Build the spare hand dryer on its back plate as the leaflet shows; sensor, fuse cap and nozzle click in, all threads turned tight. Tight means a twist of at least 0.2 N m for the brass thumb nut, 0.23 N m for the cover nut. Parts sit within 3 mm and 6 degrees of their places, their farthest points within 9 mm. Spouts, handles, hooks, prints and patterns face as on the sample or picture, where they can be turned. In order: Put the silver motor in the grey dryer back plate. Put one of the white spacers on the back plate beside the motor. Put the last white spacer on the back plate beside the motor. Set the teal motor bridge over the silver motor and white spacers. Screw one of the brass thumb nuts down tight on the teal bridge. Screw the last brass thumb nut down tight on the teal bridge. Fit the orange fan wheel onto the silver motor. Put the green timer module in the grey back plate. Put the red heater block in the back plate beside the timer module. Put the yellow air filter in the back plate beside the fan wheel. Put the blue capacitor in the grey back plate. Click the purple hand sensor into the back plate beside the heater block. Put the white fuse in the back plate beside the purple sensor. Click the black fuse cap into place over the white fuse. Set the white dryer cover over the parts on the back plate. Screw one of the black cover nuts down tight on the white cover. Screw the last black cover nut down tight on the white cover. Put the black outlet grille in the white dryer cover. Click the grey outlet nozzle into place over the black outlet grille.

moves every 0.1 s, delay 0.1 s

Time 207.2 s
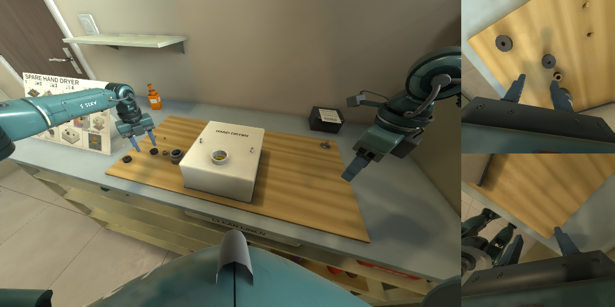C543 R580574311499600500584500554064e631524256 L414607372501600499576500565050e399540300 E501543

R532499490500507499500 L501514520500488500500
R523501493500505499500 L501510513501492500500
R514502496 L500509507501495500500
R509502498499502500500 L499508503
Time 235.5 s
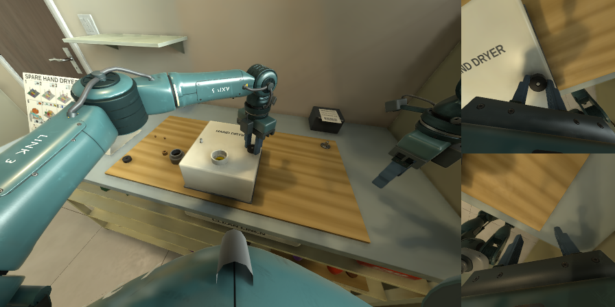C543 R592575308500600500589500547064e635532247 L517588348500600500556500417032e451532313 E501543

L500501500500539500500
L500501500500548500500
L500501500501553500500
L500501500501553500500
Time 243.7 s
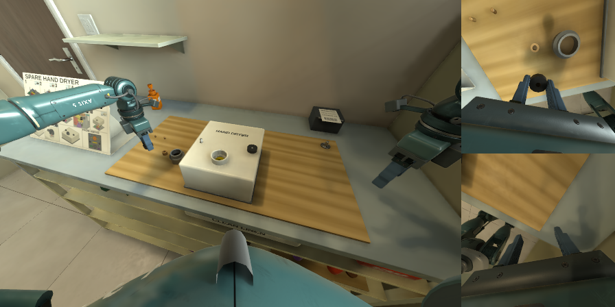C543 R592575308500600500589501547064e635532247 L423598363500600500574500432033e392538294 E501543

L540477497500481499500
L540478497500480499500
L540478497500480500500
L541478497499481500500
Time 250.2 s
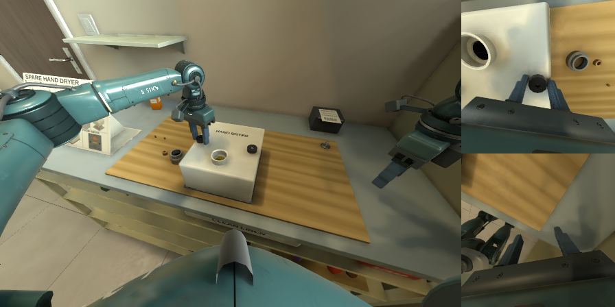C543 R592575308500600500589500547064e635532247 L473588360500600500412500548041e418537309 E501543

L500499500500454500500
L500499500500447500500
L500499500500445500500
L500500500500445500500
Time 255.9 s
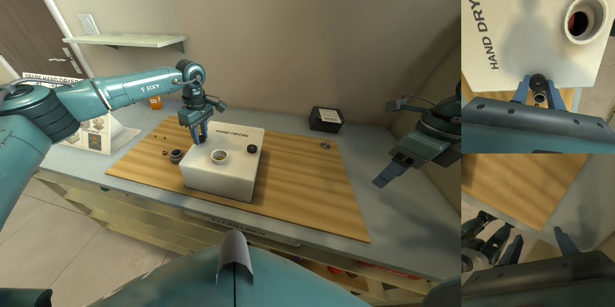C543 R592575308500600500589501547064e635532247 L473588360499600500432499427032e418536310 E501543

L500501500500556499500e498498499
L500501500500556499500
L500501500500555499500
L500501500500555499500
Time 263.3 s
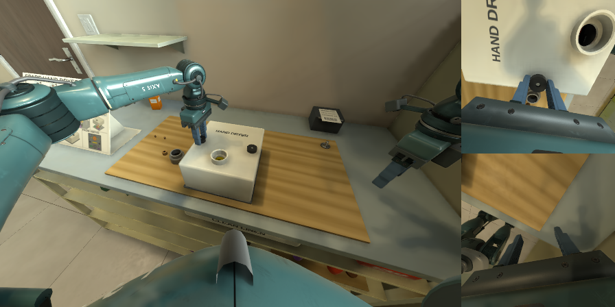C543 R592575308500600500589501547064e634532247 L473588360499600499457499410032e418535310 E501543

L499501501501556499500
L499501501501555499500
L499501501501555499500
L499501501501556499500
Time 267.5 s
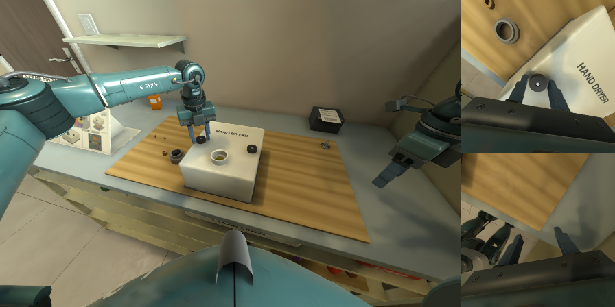C543 R592575308500600500589500546064e635532247 L473588360500600500587500550040e418532309 E501543

L500500500500460500500e500494499
L500500500500473500483
L500500500500487500500
hold
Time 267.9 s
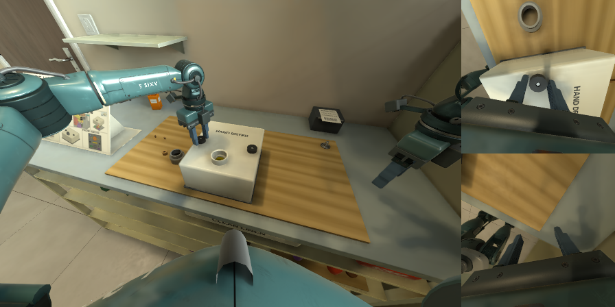C543 R592575308500600500589500547064e635532247 L473588360500600500559500581033e418531309 E501543

L500501500
hold
hold
L500501500500508500500
L500501500500521500500
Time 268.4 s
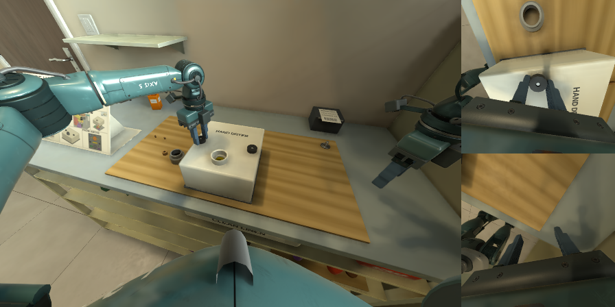C543 R592575308500600500589500547064e635532247 L473588360500600500562500578032e418531309 E501543

L500501500500535500500
L500501500500547500500
L500501500500555500500
L500501500500557500500
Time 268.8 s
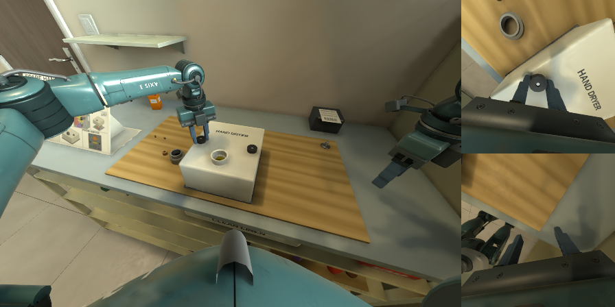C543 R592575308500600500589500547064e635532247 L473588360500600500596500527032e418532309 E501543

L500501500500557500500
L500501500500557500500
L499501500501557500500
L499501500501556500500
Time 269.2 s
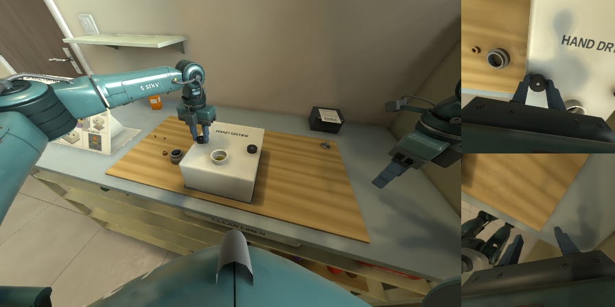C543 R592575308500600500589501547064e635532247 L473588360500600499585500447032e418534309 E501543

L499501500501556500500
L499501500501557500500
L499501500501557500500
L499501500501557500500
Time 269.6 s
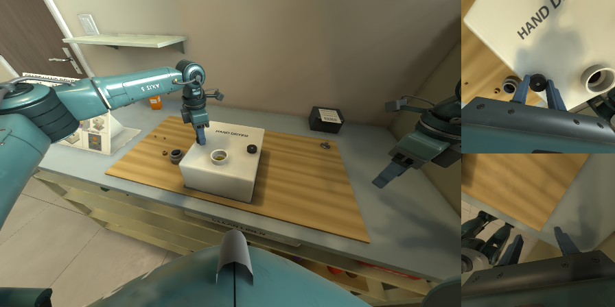C543 R592575308500600500589501547064e634532247 L473588360499600499519499402032e418535309 E501543

L499501500501557500500
L499501500501557500500
L499501500502556499500e498499500
L499501500501556499500
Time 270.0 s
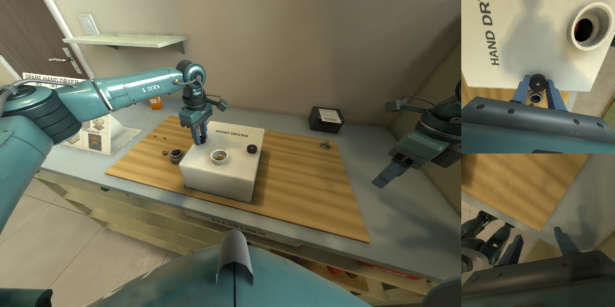C543 R592575308500600500589501547064e635532247 L473588360499600499449498414032e419536310 E501543

L499501501501557499500
L499501501501558499500
L499501500501555499500
L500501499501547500500
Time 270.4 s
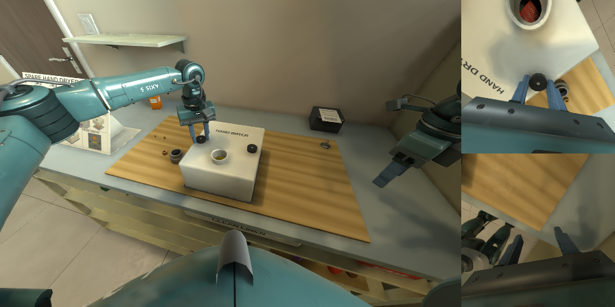C543 R592574308500600500589501546064e635532247 L473588360500600500403500475034e418535309 E501543

L500501499501533500500
hold
L499500500500507500500
hold
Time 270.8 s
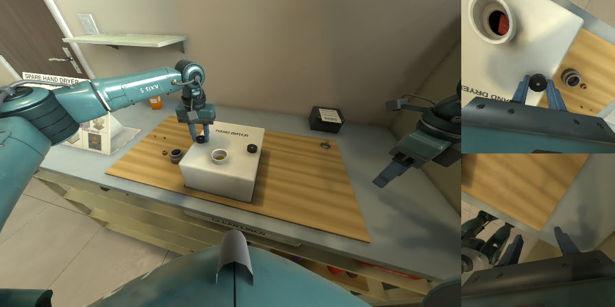C543 R592574308500600500589500547064e635532247 L473588360500600501401500511033e418536309 E501543

hold
L499500500500502500510
hold
L500500500500502500500
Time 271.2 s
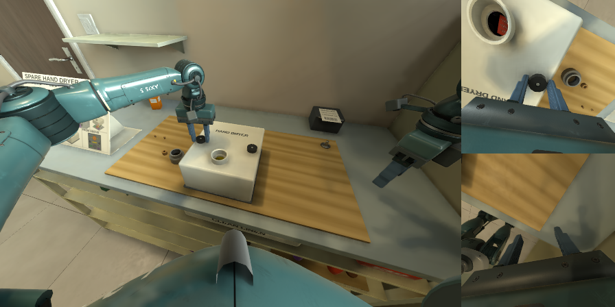C543 R592574308500600500589500547064e635532247 L473588360500600501401500512043e417536309 E501543

hold
R502500507501502500466 L499495499500500500500
R505500518503505501500 L496485497500497500500
R508504532505508502500 L486480490500492500500
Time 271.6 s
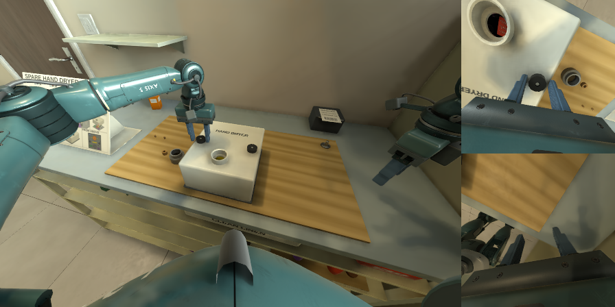C543 R593575311499600501590500544049e634531249 L472585359500600501401500511043e417535309 E501543

R511511544507511503500 L474483479500487500500
R512516551509512503500 L464488471500483500500
R512518553510513503500 L461491469500481500500
R512519553510513502500 L461493469499481500500e460495473
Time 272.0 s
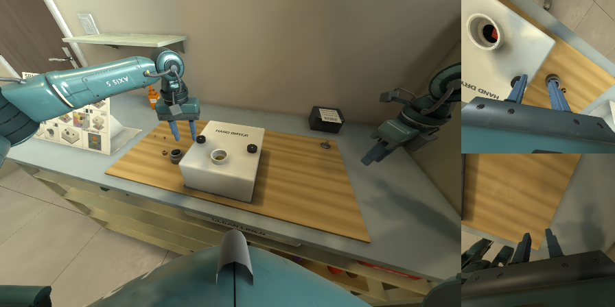C543 R597579328496599511595500530030e633529254 L461580350500600501400500492043e406533304 E501543

R513520553509513502500 L461493469499481500500
R513520553510513502500 L461494469500481500500
R513521552510513501500 L461495468500481500500
R512520552510513500500 L461494468499481500500
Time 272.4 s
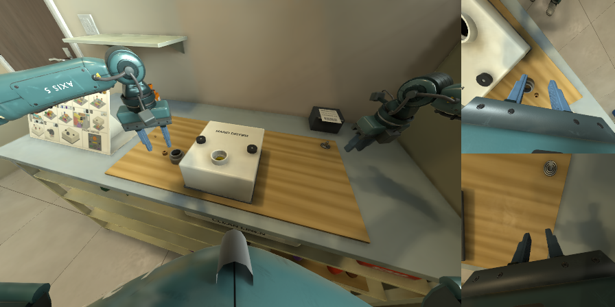C543 R603589353497596526600500509030e627528268 L443577335500600501408500462043e386532287 E501543

R512520553510513500500 L461494469499482500500
R512520553510513500500 L461495469499482500500
R513520553510513500500e478508534 L461495469499481500500
R512520550510513499500e475509535 L462495470500482500500
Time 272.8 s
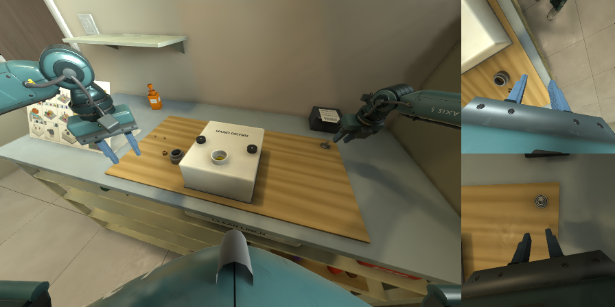C543 R608598375504592539600500490030e619530282 L427575321500600500421500438043e374534270 E501543

R511520546509512498500 L465496472500483500500
R509517538508510498500 L471498477499486500500
R507514528506507499500 L479499484499490500500
R504511517504505499500 L487501489499494501500
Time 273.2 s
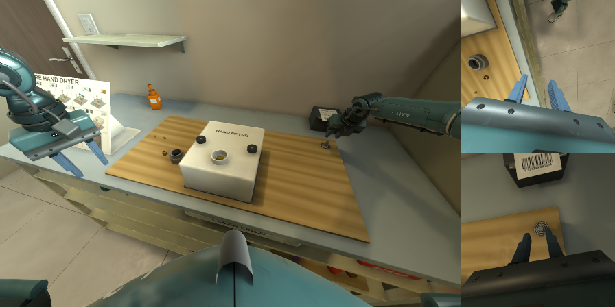C543 R612605391512588547597500476030e610536294 L414574311500600500436500423043e369537255 E501543

R502509508 L492502493500496501500
R501507503 L495502496
L498501499500499500500
L500501500
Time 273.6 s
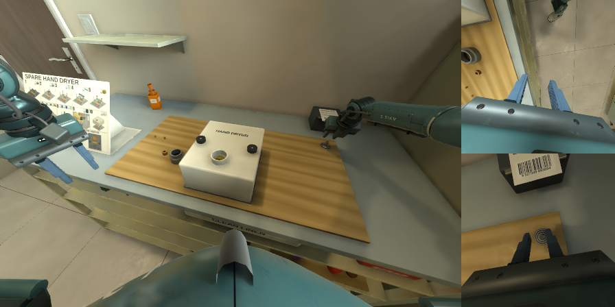C543 R613608394513587548596500474030e608538296 L412574309499600500439500421043e368538252 E501543

hold
hold
hold
R502508500
R504515501
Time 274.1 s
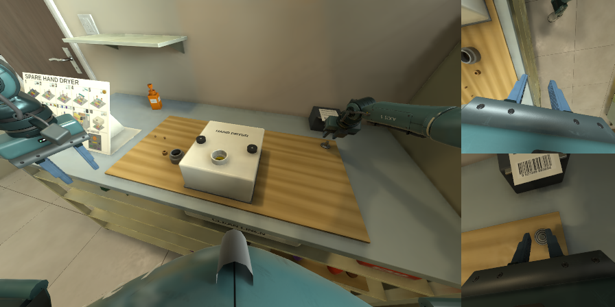C543 R613608394513587548596500474030e607538296 L412575309499600500439500421043e368538252 E501543

R503517501
R501512501500500500477
R500507500
R500503500
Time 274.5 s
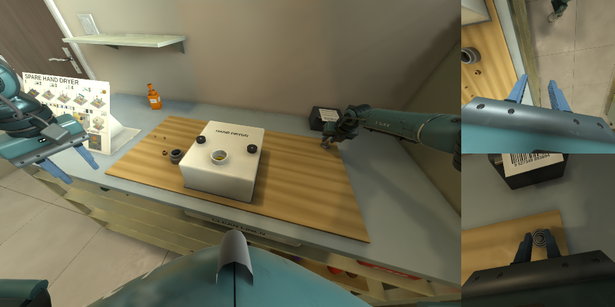C543 R614614394513587548597500474020e606542297 L412575309499600500439500421043e368538252 E501543

hold
hold
hold
R498489499500500500495
R494476497
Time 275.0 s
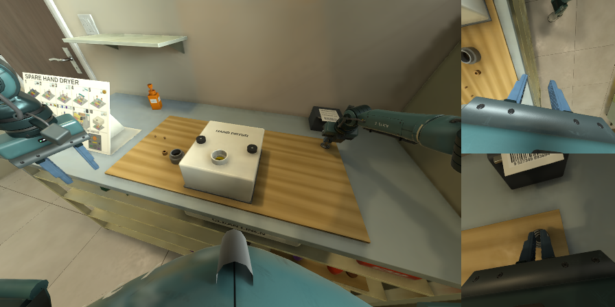C543 R614614394513587548597500474011e607541296 L412575309499600500439500421043e368538252 E501543

R483465492
R470463486
R460467482
R455474480
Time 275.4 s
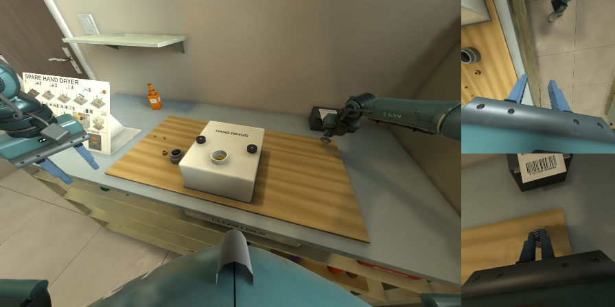C543 R605600390513586549596500474011e611530292 L412575309499600500439500421043e368538252 E501543

R453480480e503486494
R452482480e500489497
R452484479e496487500
R451485479e493484501
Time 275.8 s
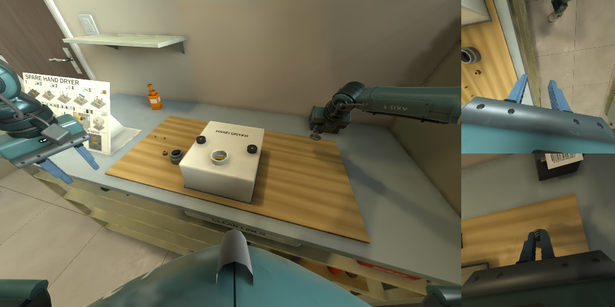C543 R585592381514586548596500474011e611524290 L412575309499600500439500421043e368538252 E501543

R451484479
R452484479
R451485478
R451485478
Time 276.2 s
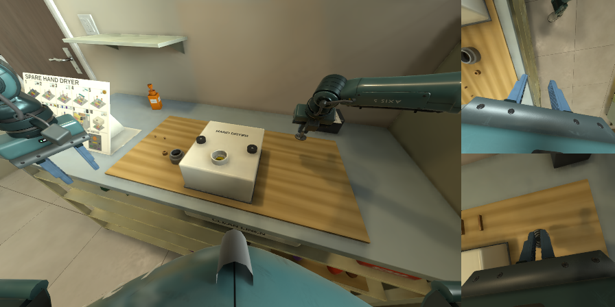C543 R564585372514586549596500474011e606518293 L412575309499600500439500421043e368538252 E501543

R451485479e479484509
R452485479e476484510
R452485479e474484510
R451484479e471485510
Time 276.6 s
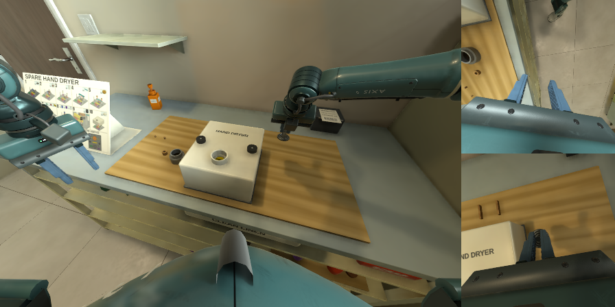C543 R546579364514586548596499474011e598513296 L412575309499600500439500421043e368538252 E501543

R452485479e469486509
R451485478500500501500e467486508
R451485478
R452485479
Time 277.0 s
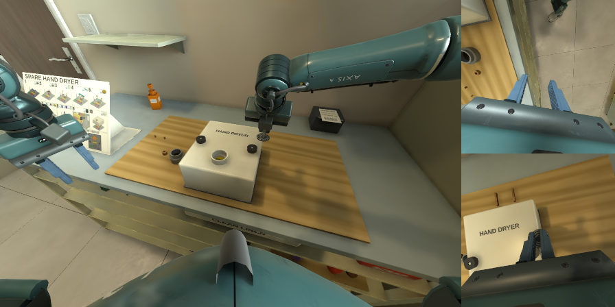C543 R526572355514586549596500473011e585507299 L412575309499600500439500421043e368538252 E501543

R452487479
R452490479
R454498480
R460507482
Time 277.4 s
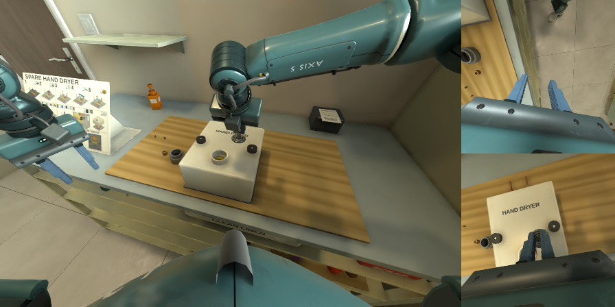C543 R505567345513586549596500473011e569503302 L412575309499600500439500421043e368538252 E501543

R473514488499500500500
R486516494e484504503
R496514498
R499510499
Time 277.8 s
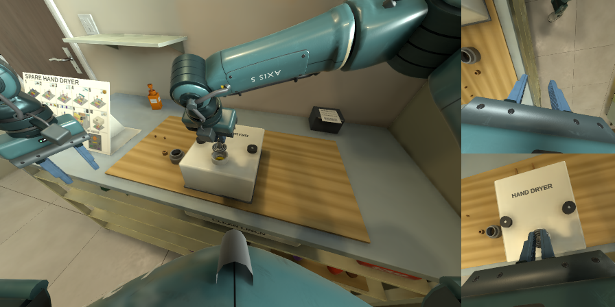C543 R493572340514587548596500473011e557504303 L412575309499600500439500421043e368538252 E501543

hold
R500502500
hold
hold
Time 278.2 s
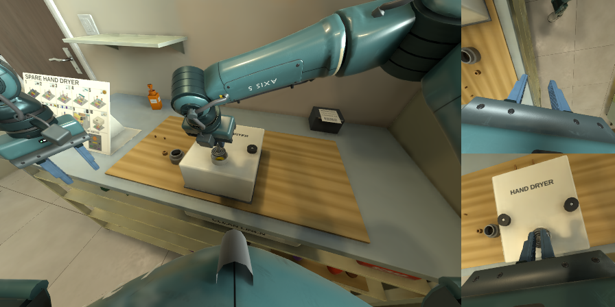C543 R493574340513587548596500473011e556505304 L412575309499600500439500421043e368538252 E501543

hold
R501505501
R501509502
R501510502
R500509501
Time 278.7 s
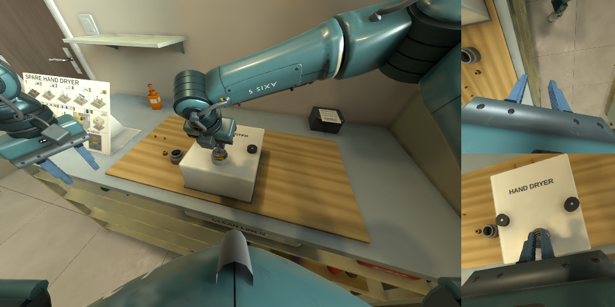C543 R493577340513587548596500473011e556507305 L412575309499600500439500421043e368538252 E501543

R500510500
R500512500
R500512500
R500510500
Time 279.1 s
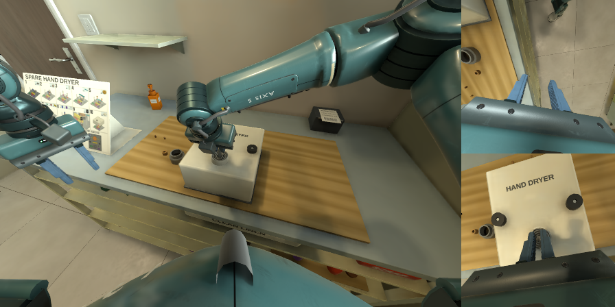C543 R493581340513587548596500473011e556508305 L412575309499600500439500421043e368538252 E501543

R500506500
hold
hold
R500502500500500500511
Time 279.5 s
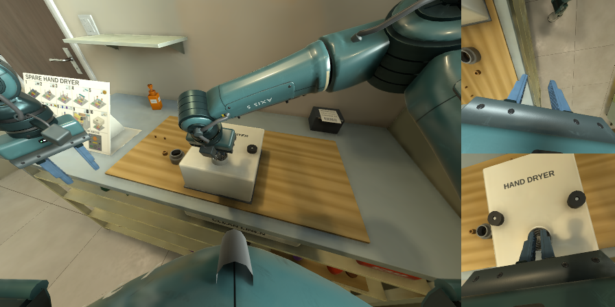C543 R493583341513587548596500473011e555509306 L412575309499600500439500421043e368538252 E501543

hold
hold
R500500500
R501498500 L501500502500500500522
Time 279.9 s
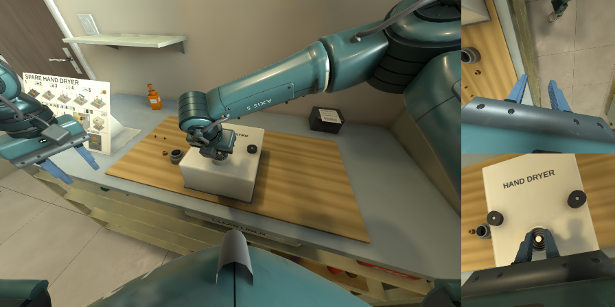C543 R493584340514586548596500473022e555510306 L412575309499600500439500421043e368538252 E501543

R505491499499498501500 L505501510
R511483497498496501500 L511503520
R526483492496492501500 L518509531500499500500
R540487487494489501500 L522516539e514494539
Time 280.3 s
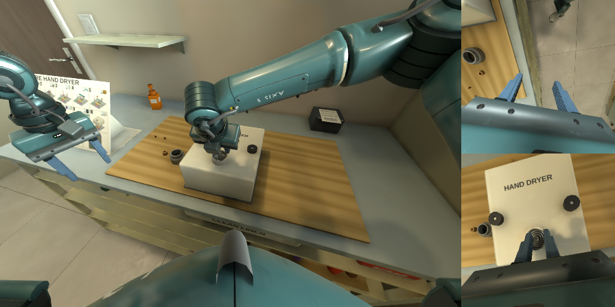C543 R499578339510588546598500480022e564507305 L416577317499600500439500421065e371537260 E501543

R547491484493487501500 L525520542e518495542
R549493484493486500500 L525521542e521498542
R549495484493486500500 L524522542e522502539
R549496484492487500500 L523522542501499499500e525503538
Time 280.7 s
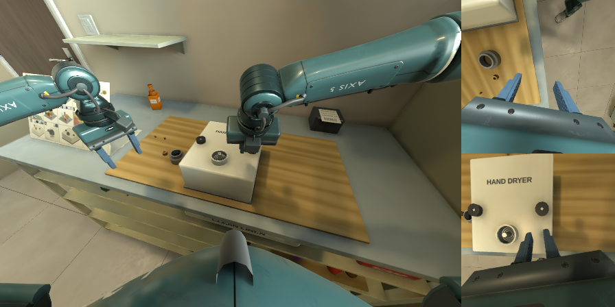C543 R519575332500592538600500499022e590507297 L426585335499600500440499420065e379536278 E501543

R550496483492487499500 L523523542
R550495484493486499500 L524522542500499500500
R550495484493486498500e546514463 L524523542
R550495484493486498500e539515462 L523523541
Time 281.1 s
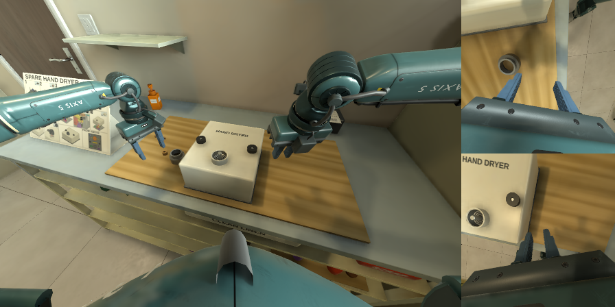C543 R540573325494596528598500520022e613513283 L436595353499600499441499419065e391538293 E501543

R550496483492486497500e535517462 L521522538501499500500
R550496483493486497500e531519462 L518520533
R551496483493486497500 L514517525
R551495483493486496500 L509513517
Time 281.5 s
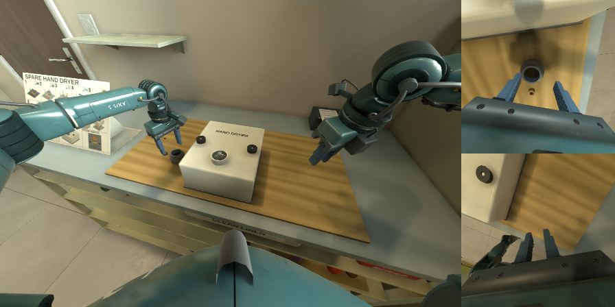C543 R558572319493598518593500537022e624519270 L443603366499600499442499419065e402542302 E501543

R551496483493485495500 L504510509
R550497484493485495500 L501507503
R547500485494487495500 L500504500
R542504487495489496500
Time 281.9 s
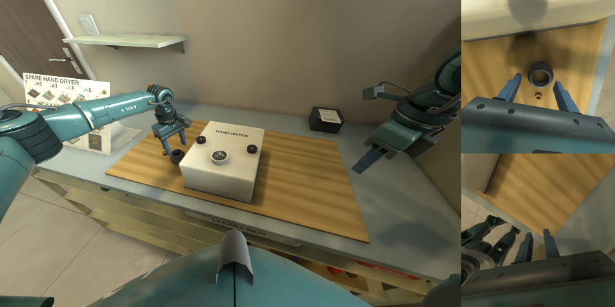C543 R582571311496600505582500558022e633530253 L445607369499600500442499419065e407544305 E501543

R532507490496491496500
R520508494497494497500
R510508497498496498500
R505507499499497498500
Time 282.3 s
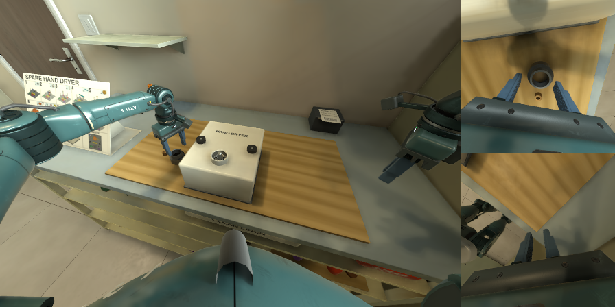C543 R592574308499600501576500565022e635535248 L444607369499600500442500419065e407544305 E501543

R502504500
hold
hold
R500500500 L496509499
